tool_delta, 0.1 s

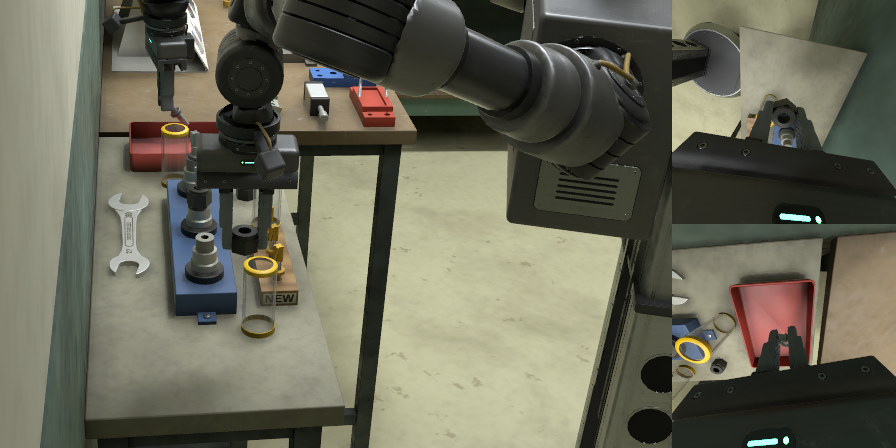R -236 693 1658, 0 100 0, -33 0 94, 13. L -62 609 1071, 0 100 0, -99 0 -12, 29. Base. Camera 786, 3 48 88, 100 -7 0

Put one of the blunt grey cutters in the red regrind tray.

R508476503500500517488 L500500500500500500471 B500500500
